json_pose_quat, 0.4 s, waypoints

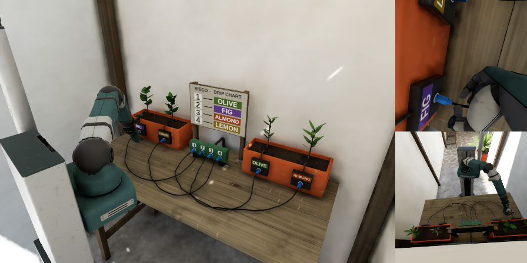R 542 606 72, 40 86 -31, 9 -37 -93, 9, tips 18 30 107, 18 64 108, 6 43 75. Base. Camera -191 -731 847, 61 64 -46, 72 -70 -1
{"arm": {"position": [0.542, 0.606, 0.072], "rotation": [0.556, -0.805, 0.080, -0.193], "gripper": 0.009, "thumb": [0.018, 0.030, 0.107], "index": [0.018, 0.064, 0.108], "middle": [0.006, 0.043, 0.075]}, "base": [0.000, 0.000, 0.000]}

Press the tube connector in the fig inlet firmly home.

{"arm": {"position": [0.559, 0.630, 0.054], "rotation": [0.557, -0.804, 0.079, -0.194]}}
